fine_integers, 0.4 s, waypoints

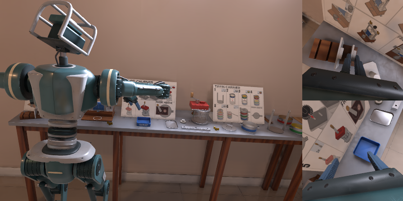R 453 -321 125, 33 -41 -85, -77 -63 1, 88. L 436 336 69, 46 15 -88, 32 -95 0, 13. Base. Camera -921 -374 690, 94 -4 -35, -1 -100 8
45254,-32088,12504,25410,-12032,7169,8771,43605,33633,6944,-29285,-4808,-7533,1254,0,0,0

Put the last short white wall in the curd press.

45254,-32090,12506,25409,-12033,7170,8771,43537,32713,11029,-29305,-4744,-7544,755,1,-16,0
